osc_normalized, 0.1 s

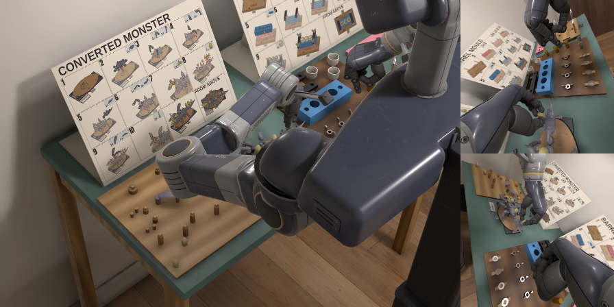R 389 -351 128, 0 0 -100, 76 65 0, 0, tips 21 44 80, 18 47 124, 6 43 74, -10 40 66, -22 39 59. L 451 -182 86, 1 1 -100, -53 85 0, 5, tips 15 -36 124, 24 -56 126, 6 -56 125, -10 -42 59, -22 -41 54. Base. Camera -402 787 1345, 50 -46 -73, -66 -75 1

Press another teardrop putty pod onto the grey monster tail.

[0.000, 0.000, 0.000, 0.000, 0.000, 0.000, 1.00, 0.000, 0.000, 0.000, 0.000, 0.000, 0.000, 0.000, 0.000, 0.000, 0.000, 0.000, 0.000, 0.000, 0.000, 0.000, 0.005, 0.004, 0.001, 0.000, 0.000, 0.000, 1.00, 0.000, 0.000, 0.000, 0.000, 0.000, 0.000, 0.000, 0.000, 0.000, 0.000, 0.000, 0.000, 0.000, 0.000, 0.000, 0.000, 0.000, 0.000]
